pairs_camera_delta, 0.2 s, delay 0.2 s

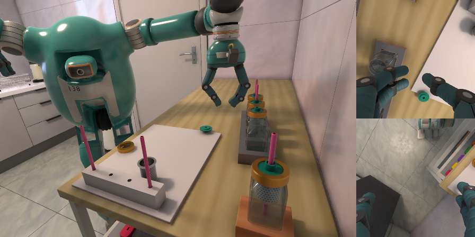R -502 -111 467, 8 92 38, 96 -17 20, 126, tips 0 -75 146, 12 74 147, -12 74 147. L 122 -46 497, 8 92 37, -99 5 9, 20, tips 0 19 143, 12 -19 145, -12 -18 145. Base. Camera 337, -8 -92 -38

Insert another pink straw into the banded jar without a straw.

R: position x=+0 y=+0 z=+0 rotation rx=+0.0 ry=+0.0 rz=-0.1 | L: position x=-95 y=+19 z=-68 rotation rx=-2.1 ry=-25.8 rz=-10.2 grip=+6 thumb thumb_x=+0 thumb_y=+4 thumb_z=+2 index index_x=+0 index_y=-2 index_z=+2 middle middle_x=+0 middle_y=-3 middle_z=+1
